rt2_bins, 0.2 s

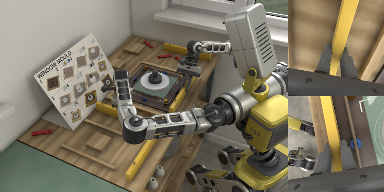R 370 80 840, -26 43 -86, 86 51 0, 17. L 403 410 816, 0 0 -100, 50 -86 0, 17. Base. Camera -515 863 1773, 65 -40 -64, -54 -84 -2

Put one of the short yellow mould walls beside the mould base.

0 127 128 134 128 128 128 255 128 128 128 128 128 128 254 128 128 128
